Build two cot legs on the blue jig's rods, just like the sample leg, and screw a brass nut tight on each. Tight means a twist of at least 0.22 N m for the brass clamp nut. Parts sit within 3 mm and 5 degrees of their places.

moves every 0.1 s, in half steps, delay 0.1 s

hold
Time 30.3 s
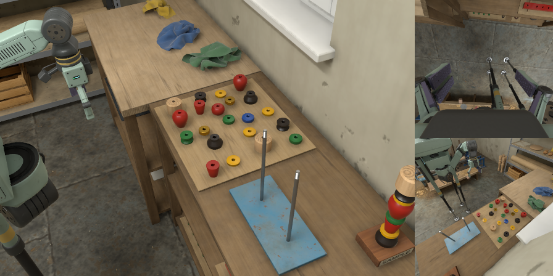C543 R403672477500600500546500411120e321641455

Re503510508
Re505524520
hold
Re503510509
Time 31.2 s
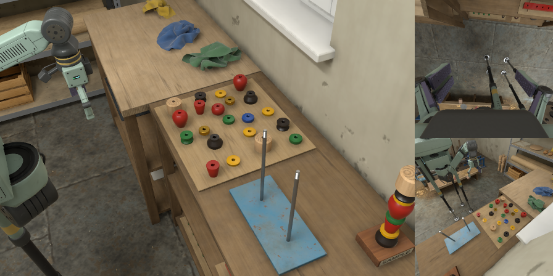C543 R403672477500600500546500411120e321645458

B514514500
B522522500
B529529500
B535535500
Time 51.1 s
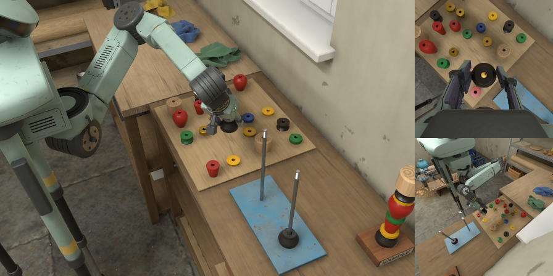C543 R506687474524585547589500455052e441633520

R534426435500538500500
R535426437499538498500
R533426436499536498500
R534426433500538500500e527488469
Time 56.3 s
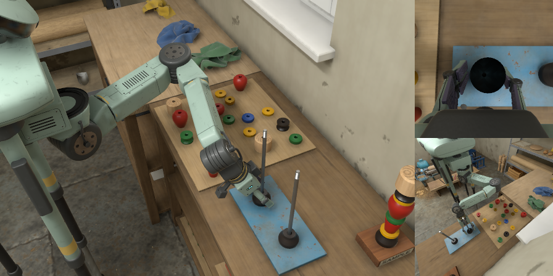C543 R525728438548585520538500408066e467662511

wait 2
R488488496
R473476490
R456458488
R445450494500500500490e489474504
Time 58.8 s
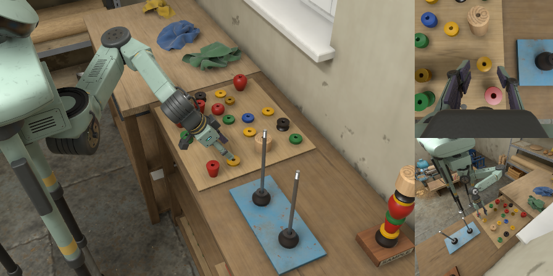C543 R500718475549585520538500407056e420661538

R526542508
R529548509
R524540509
R515526505
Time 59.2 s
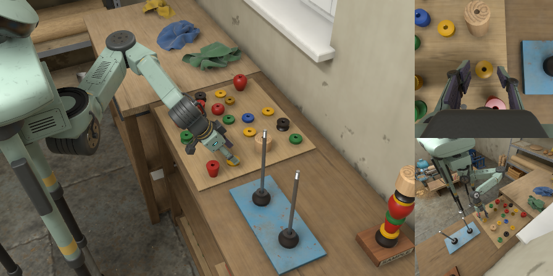C543 R504726477548585520538500407056e422665538

R505512502
R503504501500500500477
hold
R500500500
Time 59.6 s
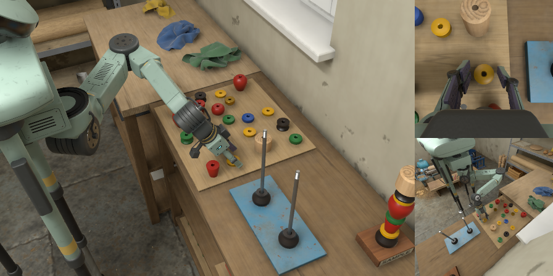C543 R506729478548585520538500407054e424667538

hold
hold
hold
hold
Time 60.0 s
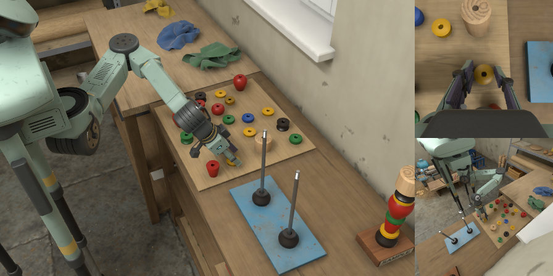C543 R506729478548585520538500407043e424667538

hold
R500486500
R499466498e497490499
R497438486
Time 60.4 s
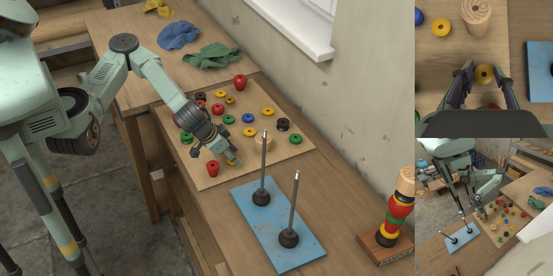C543 R506728478548585520538500407042e423666538

R496420472
R492420446
R489430426
R487436415
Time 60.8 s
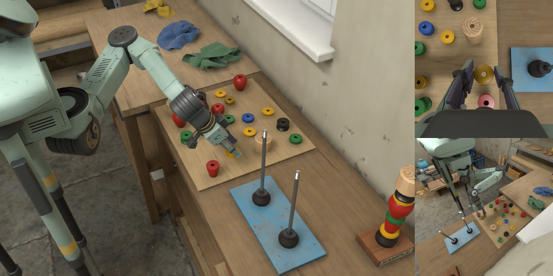C543 R505711469548585520538500407042e431655534

R487438414
R488440411e576454444
R490440410e573454436
R499438411e569452429
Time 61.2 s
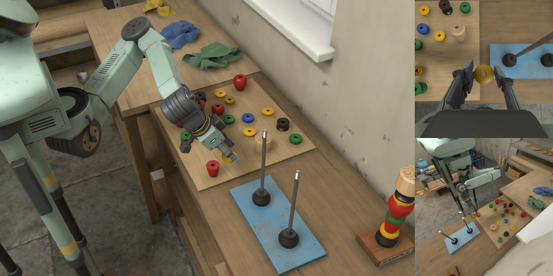C543 R503700453548585520538500407042e443647526

R507436417
R520434419
R532434421
R543434428
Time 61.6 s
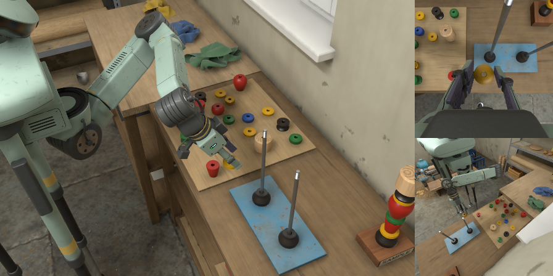C543 R506684432548585520538500408042e459634506

R553434433e541474429
R562438440e550504432
R569440444499500498500e548508430
R573442447
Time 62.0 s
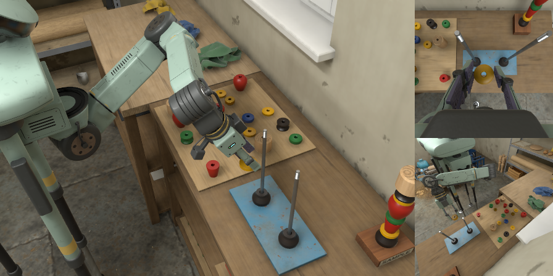C543 R516672420548586520538500408042e467632495

R571440448
R571442450
R566446453
R549460466
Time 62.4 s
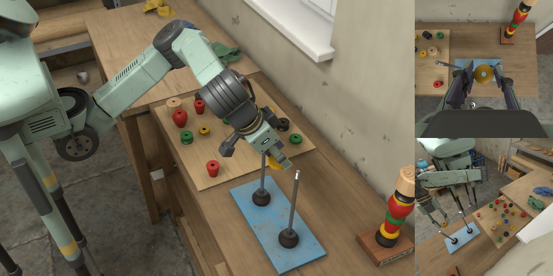C543 R531659409547586520539501408042e473629479

R533474480
R518488492
hold
hold
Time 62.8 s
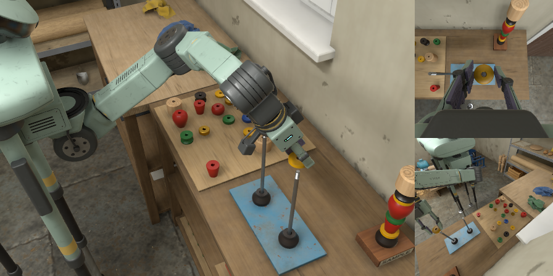C543 R539653403548585520538500408042e475627470

hold
hold
R500500500
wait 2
R500512500
R499526498
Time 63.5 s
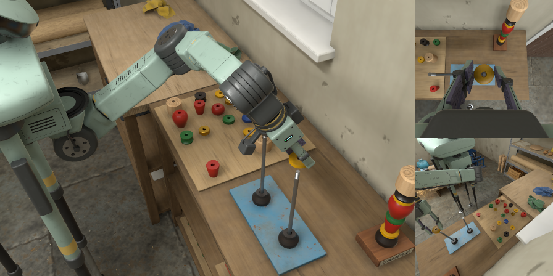C543 R539653403548585520538500408042e475627470

R501534497
R502534499
R500526500
R498516501
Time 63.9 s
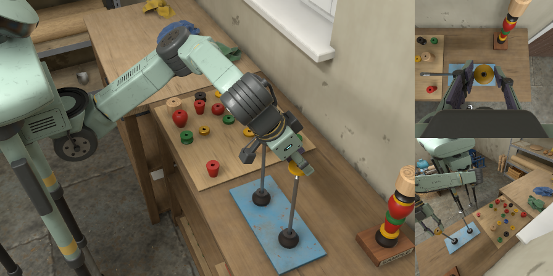C543 R540659403548585520538500408042e476629471

hold
R500502500
hold
hold
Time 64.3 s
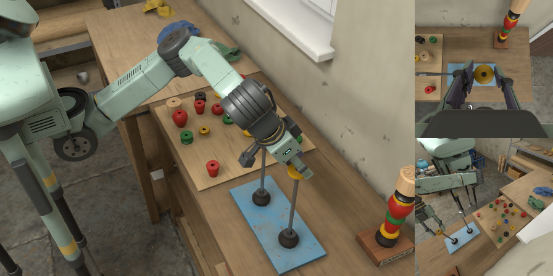C543 R539661403548585520538500408042e476630472

R500516500
R500534500
R503562501e515532512
R500586500
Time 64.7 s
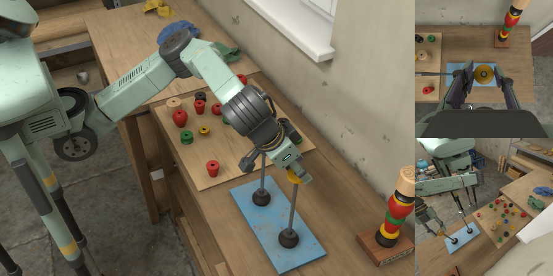C543 R539666403548585520538500408042e477632473

R500602500
R500604500
R500604500
R500604500
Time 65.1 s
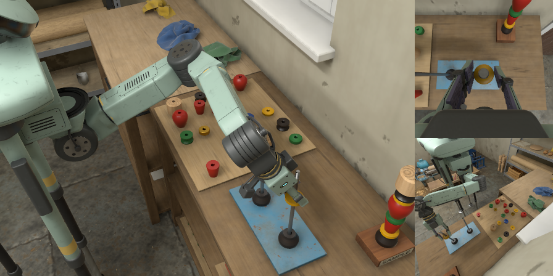C543 R540691403548585520538500408042e481643476

R498602501
R498602501e515550505
R500590500e513546502
R500576500e511540500
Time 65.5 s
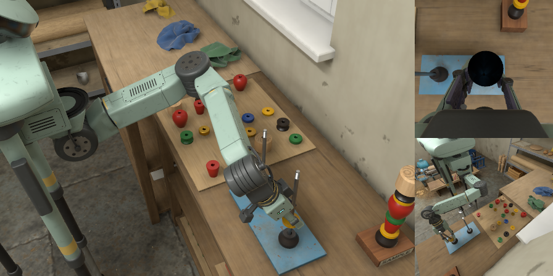C543 R540712403548585520538500408042e484653477

R498548501
R500526500
R500512500
hold
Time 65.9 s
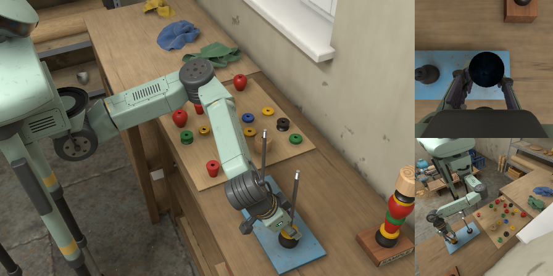C543 R539719403548585520538500408042e485656477

hold
hold
R500500500500500500513
hold
hold
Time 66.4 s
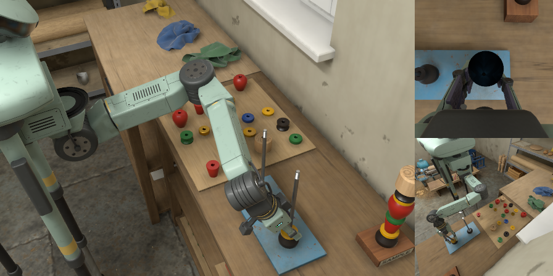C543 R539719403548585520538500408044e485657477

hold
hold
hold
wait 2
R488492496
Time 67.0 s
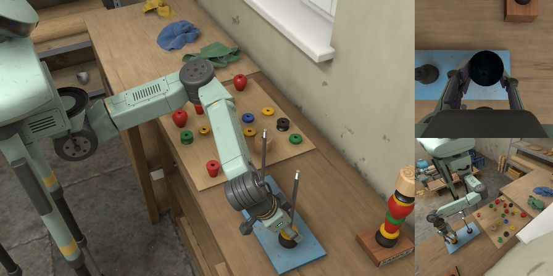C543 R539719403548585520538500408056e485657477

R471486489
R447476481
R426468481
R421470504
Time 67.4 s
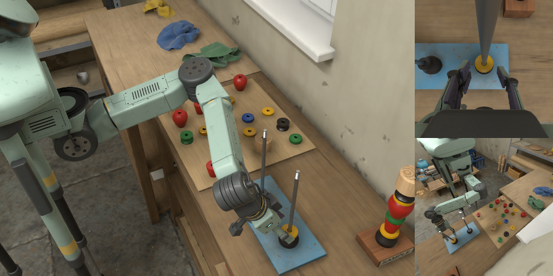C543 R529715400549585520538500408056e484653476

R428480536
R440490570e472492571
R451496589e463498587
R460500599e453498595
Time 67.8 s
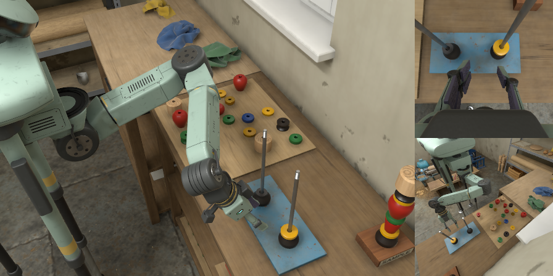C543 R515712412549585519538499407056e478650490

R464502604e443498596
R473502605e434502597
R482502606e426506596
R491500607e416508593
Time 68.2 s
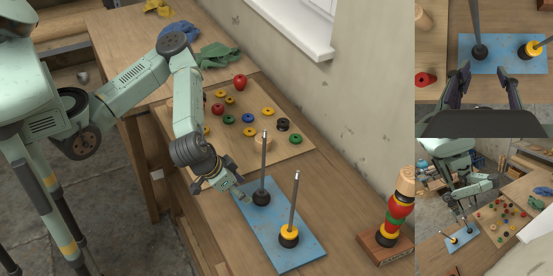C543 R509712431549585519538499407056e468650506

R498500609e409508585
R507500606e409512574
R515500605e411516565
R523500602e414518556
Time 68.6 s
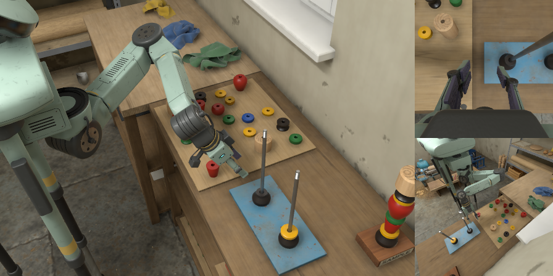C543 R509712457548585520538500407056e443653527

R528500605
R530500604
R531498599
R531498601
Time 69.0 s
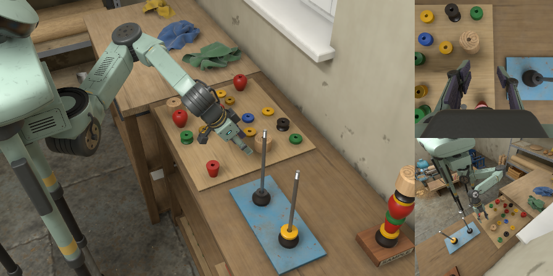C543 R514712476548585520538500408056e430656534

R529500602
R530500604
R531500601e463518511
R532498603e469518509
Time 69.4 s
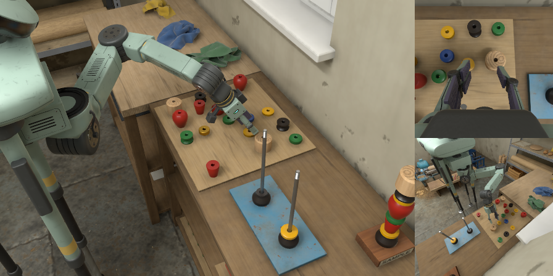C543 R521712501548585520538500408056e416660539

R531500601e475520509
R531500601
R531502599
R534512592
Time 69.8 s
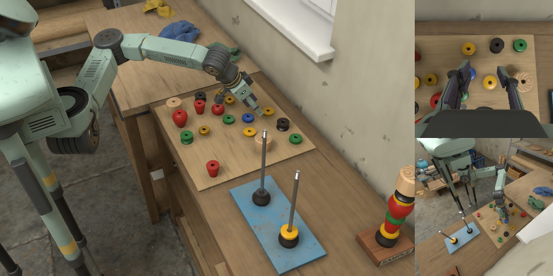C543 R528712524548586520538500408056e412664540

R535522575
R529528547
R522528520
R512518504
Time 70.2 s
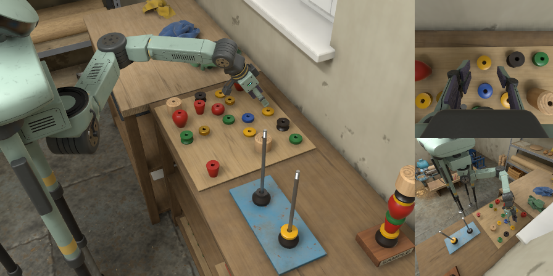C543 R533717535548586519538500408056e415667540

hold
hold
hold
R500500500
hold
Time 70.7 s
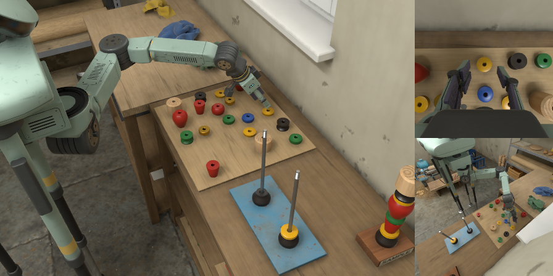C543 R534718535548585520538500408056e415668540

hold
R507514502
R517528505
R524544509
R529550509
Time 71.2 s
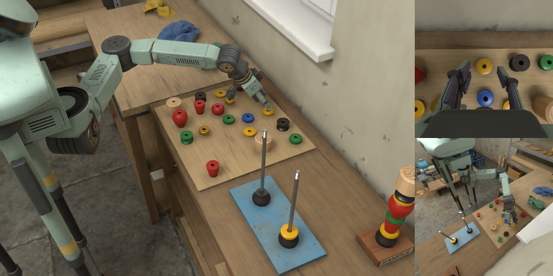C543 R537723536548585520538500408056e418670539

R524540509
R515528505
R505512502
R503504501502500499478
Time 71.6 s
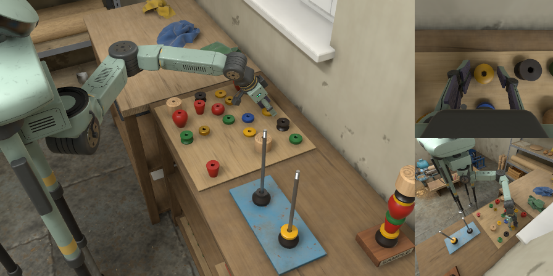C543 R540729538548585520538500408056e422674539

hold
R500502500500500500500
hold
hold
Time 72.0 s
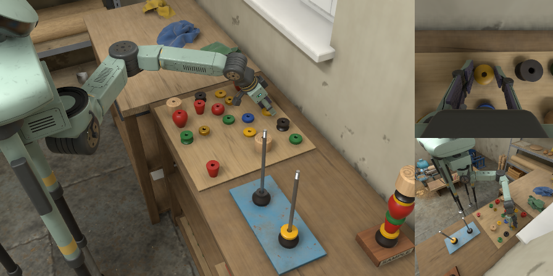C543 R541729538548585520538501408043e422674539

hold
hold
hold
R499488498
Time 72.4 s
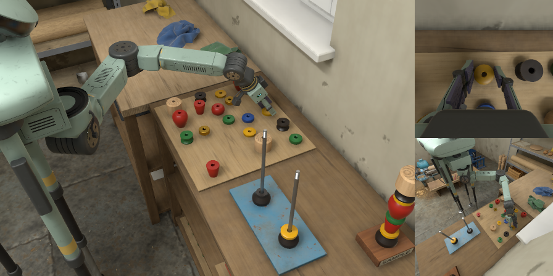C543 R541729538548585521538501408042e422674539

R494472496
R478450485e484482503
R465438468e474474505
R466434446
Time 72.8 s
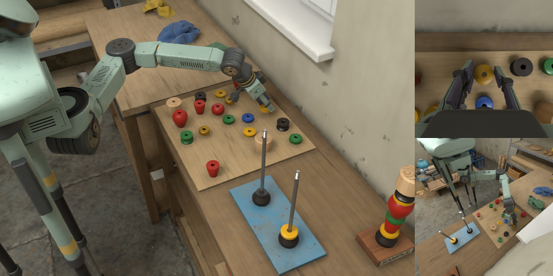C543 R536720534549585520538500408042e418670539

R477436428
R484438417
R488438411
R490440412
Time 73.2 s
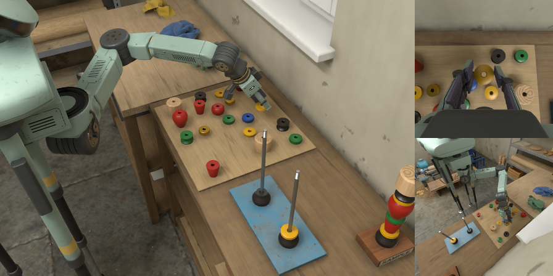C543 R533707517549585521538500408042e419660538

R490442412
R490440412
R490440412
R491442414
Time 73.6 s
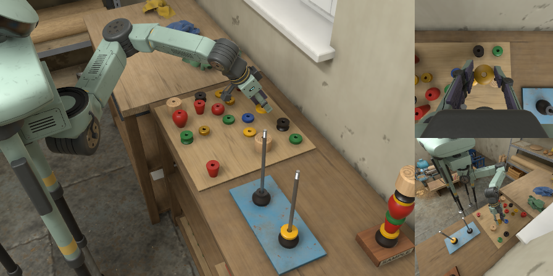C543 R531695500548585521538500408042e424653535

R490442417
R489442415
R491442414e549480470
R490440412e559494469
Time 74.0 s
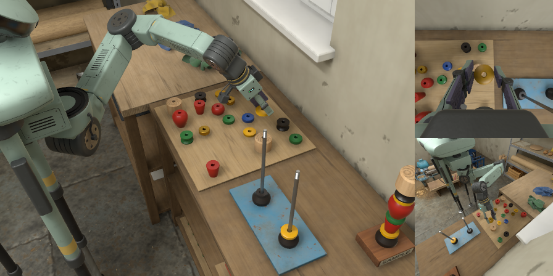C543 R529682482548585521538500408042e431643530

R492444416e553482464
R492442416
R491442414e551472452
R490440412e559484450
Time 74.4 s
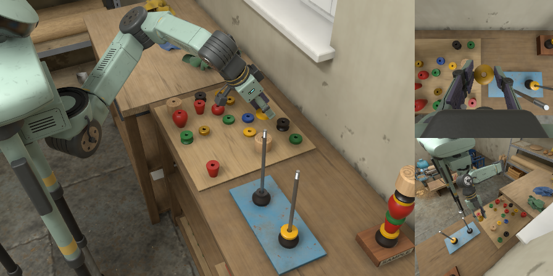C543 R527668461548585520538500408042e446637519

R489442413e552476444
R490442417
R492446422
R495460443
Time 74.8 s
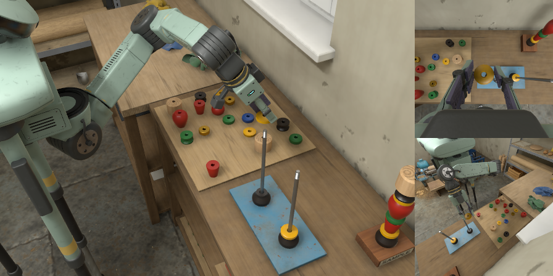C543 R525656443548585521538501408042e455630507

R495476461
R498490484
R501496496
R500500500
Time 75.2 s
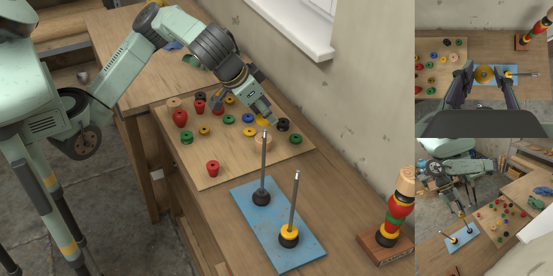C543 R525652438548585520538500408042e457627503

hold
hold
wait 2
R500514500
R500528500
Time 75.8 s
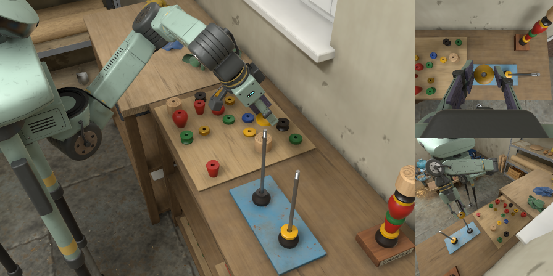C543 R525654438548585520538500408042e457628503

R501534502
R500532500
R500524500
R500516500
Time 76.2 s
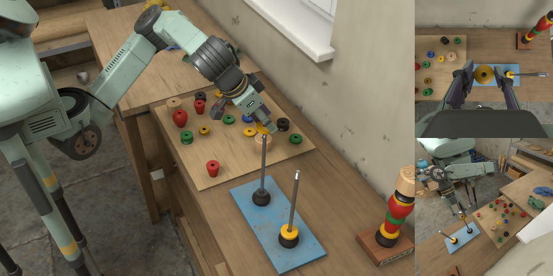C543 R525660438548585520538500408042e457630504

R500508500
hold
hold
hold
R500514500
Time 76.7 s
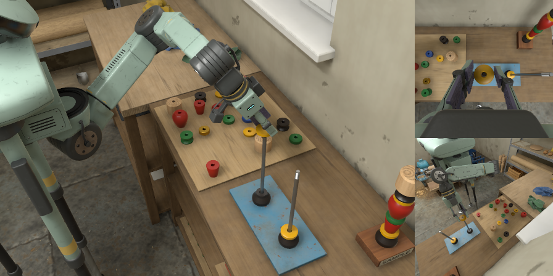C543 R525661438548585520538500408042e457630505

R500534500
R500564500
R500588500e514540516
R500600500
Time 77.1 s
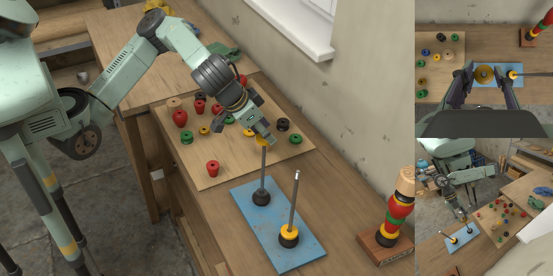C543 R525671438548585521538500408042e458633506

R500604500
R500602500
R497604499
R500602500
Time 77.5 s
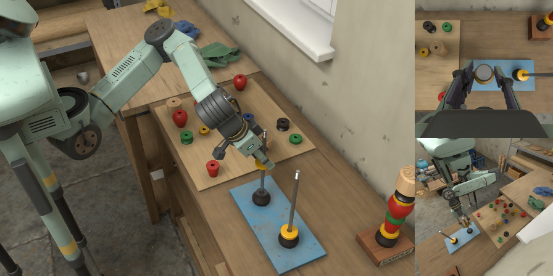C543 R525696438548585521538500408042e462644509

R500600500e515550507
R497590499e515550505
R498572501
R498550501
